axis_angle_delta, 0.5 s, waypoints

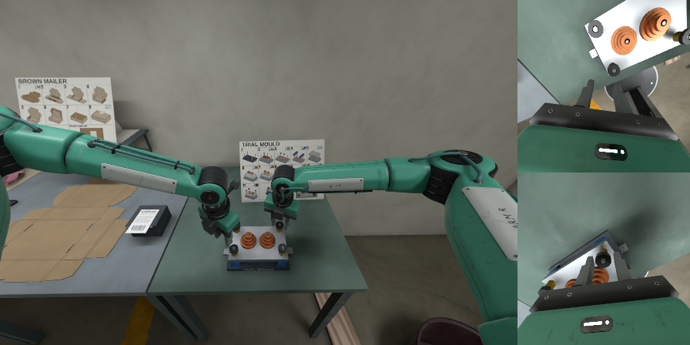R 542 -84 109, 0 -1 -100, -38 -92 1, 37. L 451 103 168, 0 0 -100, -59 -81 0, 37. Base. Camera 143 -2 638, 81 -1 -59, -1 -100 0

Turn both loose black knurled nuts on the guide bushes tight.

right position: 0.1 0.1 0.0; rotation: 0.00 0.01 1.00 65.6
left position: -0.1 5.3 -1.2; rotation: 0.02 -0.01 1.00 8.3
base: 0.0 0.0 0.0
